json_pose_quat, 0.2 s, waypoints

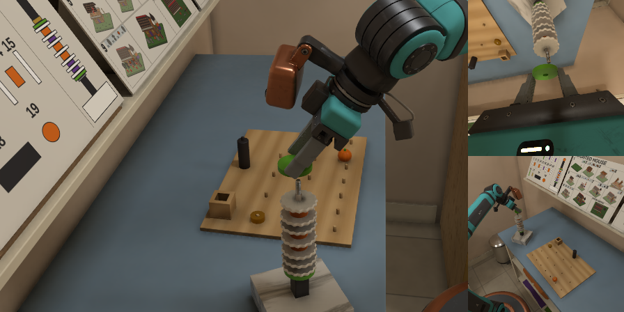R 522 287 1114, 58 3 -82, -5 100 0, 45. Camera 423 1002 1564, 22 -83 -52, -97 -22 -7
{"arm": {"position": [0.522, 0.287, 1.114], "rotation": [0.302, -0.024, 0.953, 0.006], "gripper": 0.045}}

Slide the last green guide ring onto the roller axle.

{"arm": {"position": [0.517, 0.298, 1.111], "rotation": [0.301, -0.025, 0.953, 0.008], "gripper": 0.035}}
